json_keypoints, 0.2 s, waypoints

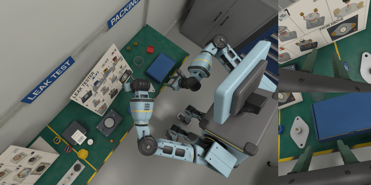R 488 -15 102, 61 2 -80, 3 -100 -1, 60. L 684 219 141, 49 9 -87, -42 -85 -32, 36. Base. Camera 487 405 1003, 11 -23 -97, -77 -64 6
{"right": {"points": [415.2, -17.6, 197.6, 486.8, 24.8, 102.3, 488.9, -55.3, 101.9]}, "left": {"points": [625.8, 208.3, 245.1, 672.8, 195.1, 132.0, 696.1, 242.8, 150.0]}, "base": [0.0, 0.0, 0.000]}

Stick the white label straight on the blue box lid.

{"right": {"points": [415.4, -16.9, 197.5, 486.9, 25.5, 102.2, 489.0, -54.6, 101.8]}, "left": {"points": [626.2, 209.1, 245.0, 673.0, 195.8, 131.8, 696.3, 243.5, 149.7]}, "base": [1.8, 33.0, 0.000]}
